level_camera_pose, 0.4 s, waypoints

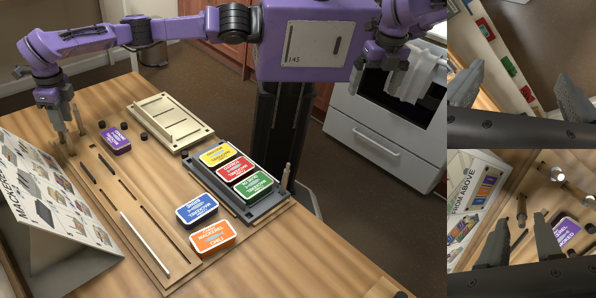R -406 617 779, 0 100 0, 8 0 100, 34. L 403 499 805, 0 100 0, 100 0 4, 94. Base. Camera 757, 3 67 74, 100 -4 0
R399654445500600500508500600034 L601625451500600500600500504094 B500500500

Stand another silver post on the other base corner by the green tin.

R398664445499600500508500600034
